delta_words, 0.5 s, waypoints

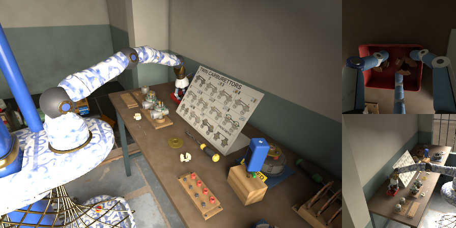R 96 530 1104, 20 95 23, 0 24 -97, 48, tips 0 -32 147, 28 16 147, -28 16 147. Base. Camera 1410, 1 52 85, 100 -2 0

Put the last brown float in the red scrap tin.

R up 1 open 9t500490500i500506498m501504498 B500500500
